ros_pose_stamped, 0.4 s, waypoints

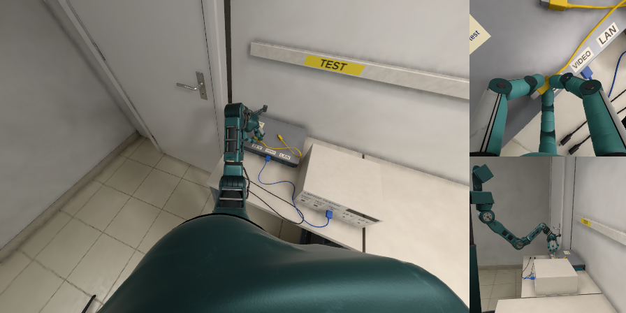R 553 -277 895, -16 -42 -90, -93 37 -1, 9, tips 0 -14 151, 10 6 151, -12 7 151. Base. Head -17 55. Camera 99 -21 1467, 55 -17 -82, -30 -96 0
pose: {position: {x: 0.5532, y: -0.2766, z: 0.8948}, orientation: {x: 0.546, y: -0.806, z: 0.132, w: 0.187}}
gripper: {position: 0.0092}
thumb: {thumb_x: 0.0000, thumb_y: -0.0138, thumb_z: 0.1509}
index: {index_x: 0.0097, index_y: 0.0056, index_z: 0.1506}
middle: {middle_x: -0.0119, middle_y: 0.0069, middle_z: 0.1509}
base: {forward: 0.0000, left: 0.0000, turn_left: 0.000}
head: {pan: -0.300, tilt: 0.960}

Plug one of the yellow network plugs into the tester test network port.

pose: {position: {x: 0.5592, y: -0.2721, z: 0.8803}, orientation: {x: 0.547, y: -0.806, z: 0.133, w: 0.186}}
gripper: {position: 0.0000}
thumb: {thumb_x: -0.0010, thumb_y: -0.0009, thumb_z: 0.1439}
index: {index_x: 0.0056, index_y: 0.0066, index_z: 0.1496}
middle: {middle_x: 0.0031, middle_y: -0.0102, middle_z: 0.1379}
head: {pan: -0.297, tilt: 0.959}
